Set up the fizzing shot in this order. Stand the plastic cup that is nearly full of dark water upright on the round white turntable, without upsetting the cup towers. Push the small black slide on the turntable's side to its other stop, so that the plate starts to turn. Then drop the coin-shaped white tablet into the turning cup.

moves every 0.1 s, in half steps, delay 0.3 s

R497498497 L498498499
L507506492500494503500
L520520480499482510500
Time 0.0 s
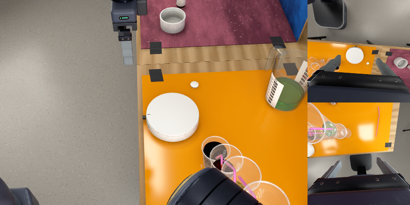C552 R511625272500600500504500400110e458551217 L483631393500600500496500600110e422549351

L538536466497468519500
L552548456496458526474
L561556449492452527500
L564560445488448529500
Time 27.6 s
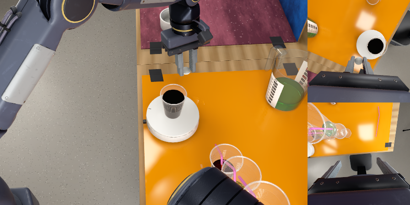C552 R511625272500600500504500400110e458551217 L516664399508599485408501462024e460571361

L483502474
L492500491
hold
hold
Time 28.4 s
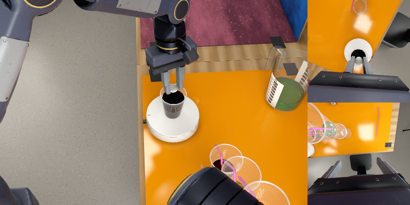C552 R511625272500600500504500400110e458551217 L510665387507598484408500462024e454563356

hold
hold
hold
hold
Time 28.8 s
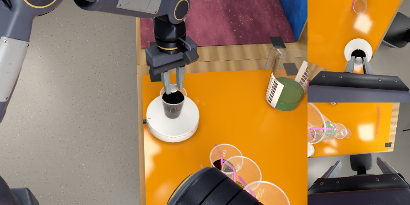C552 R511625272500600500504500400110e458551217 L510665387507598484408500462024e454563356

hold
hold
hold
hold
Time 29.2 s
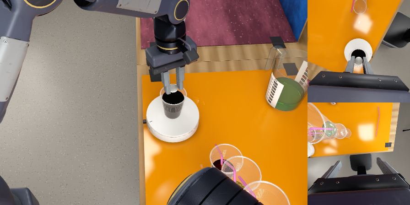C552 R511625272500600500504500400110e458551217 L510665387507598484408500462024e454563356

L498512499
L498526499
L498532499
L498528499500502500510
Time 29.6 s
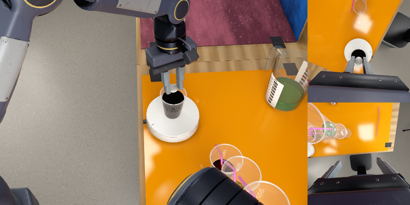C552 R511625272500600500504500400110e458551217 L510667388507598484408500462024e454564357

L497516497500502500507
hold
hold
hold
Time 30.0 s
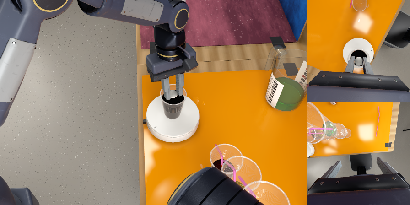C552 R511625272500600500504500400110e458551217 L510672388507598484407500462030e457566358

hold
hold
hold
hold
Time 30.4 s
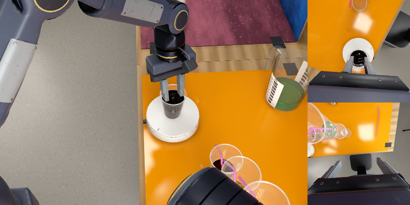C552 R511625272500600500504500400110e458551217 L509672388507598484407500462031e457566358

hold
hold
hold
hold
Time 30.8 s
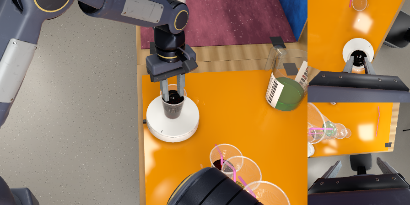C552 R511625272500600500504500400110e458551217 L509672388507598484407500462031e457566358

hold
L500494497
L500476497
L495452496500500500540
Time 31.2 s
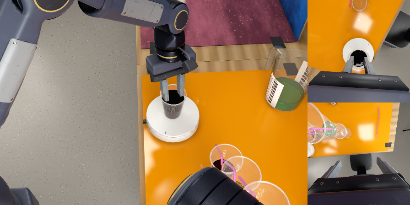C552 R511625272500600500504500400110e458551217 L509672388507598484407500462031e457566358

L478434483501500498540
L457426467500500500540
L439432454500500500540
L431442448500500500531
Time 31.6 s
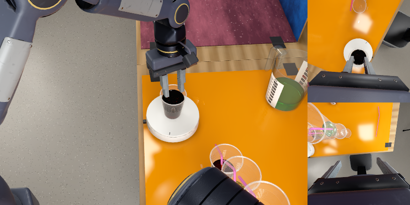C552 R511625272500600500504500400110e458551217 L508664386507598484407500462034e453562356

L443460455
L461472468
L479486484
hold
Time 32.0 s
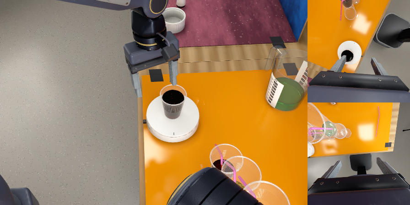C552 R511625272500600500504500400110e458551217 L495652377508598484407501462080e437551350

hold
hold
hold
hold
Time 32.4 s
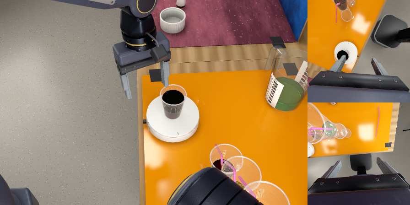C552 R511625272500600500504500400110e458551217 L493650376507598484407501462080e434550349

hold
hold
hold
hold
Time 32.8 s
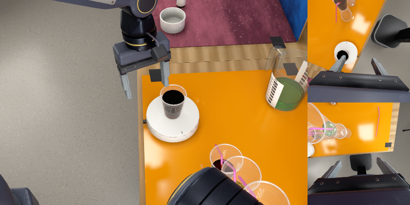C552 R511625272500600500504500400110e458551217 L493651376507598484407500462080e434550349

hold
hold
hold
hold
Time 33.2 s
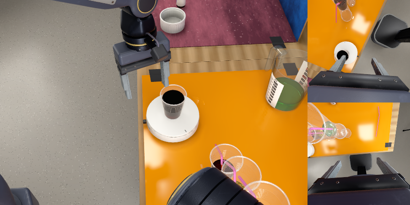C552 R511625272500600500504500400110e458551217 L493651376507598484407500462080e434550349

hold
hold
hold
hold
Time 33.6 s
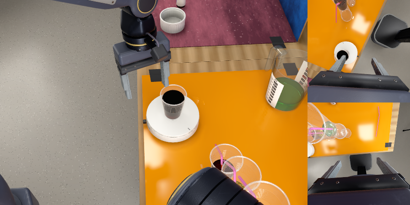C552 R511625272500600500504500400110e458551217 L493651376507598484407500462080e434550349

hold
hold
hold
hold
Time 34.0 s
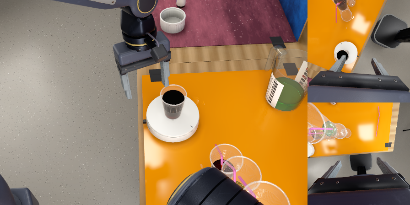C552 R511625272500600500504500400110e458551217 L493651376507598484407500462080e434550349

hold
hold
hold
hold
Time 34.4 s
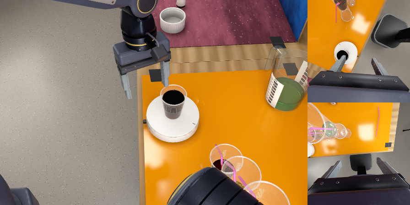C552 R511625272500600500504500400110e458551217 L493651376507598484407500462080e434550349

hold
hold
hold
hold
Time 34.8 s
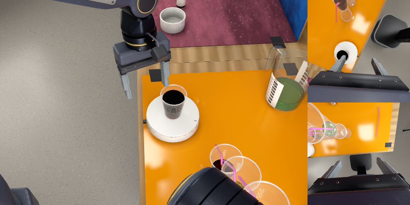C552 R511625272500600500504500400110e458551217 L493651376507598484407500462080e434550349

hold
hold
hold
hold
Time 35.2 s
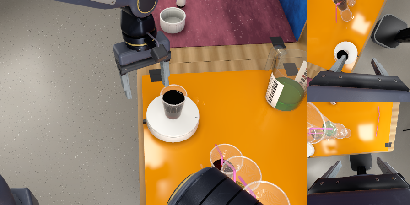C552 R511625272500600500504500400110e458551217 L493651376507598484407500462080e434550349

hold
hold
hold
hold
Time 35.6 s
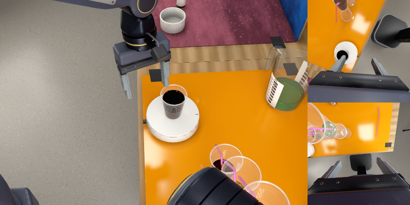C552 R511625272500600500504500400110e458551217 L493651376507598484407500462080e434550349

hold
hold
hold
hold
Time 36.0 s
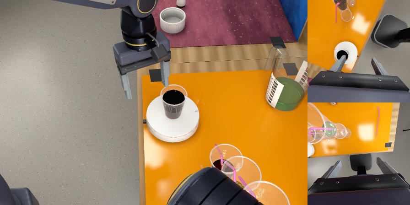C552 R511625272500600500504500400110e458551217 L493651376507598484407500462080e434550349

hold
hold
hold
hold
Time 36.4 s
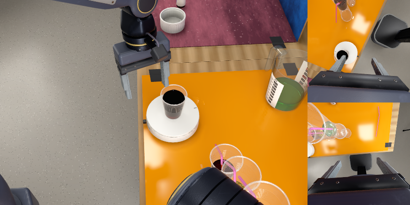C552 R511625272500600500504500400110e458551217 L493651376507598484407500462080e434550349

hold
hold
hold
hold
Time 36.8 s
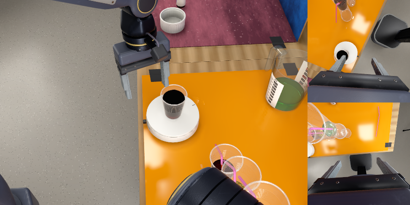C552 R511625272500600500504500400110e458551217 L493651376507598484407500462080e434550349

hold
hold
